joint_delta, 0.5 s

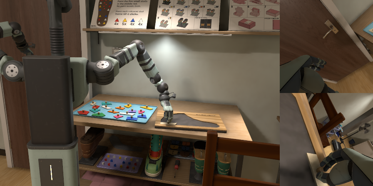R joints 121 31 -36 96 18 -40 108, 236 -571 821, 1 4 -100, -97 -26 -2, 12, tips 13 27 105, 20 52 105, 5 50 105, -9 34 54. L joints 167 58 45 121 72 -12 -34, 440 298 1117, 0 0 -100, -100 0 0, 81, tips 13 10 103, 18 -89 104, 3 -89 105, -11 -90 102. Torso joints 705. Base. Camera -1144 -366 1364, 96 -2 -26, -2 -100 2

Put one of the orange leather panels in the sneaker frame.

R531373531608504595441510t500496500i500504500m500506500r500500501 L500500500499500500499500 B500500500
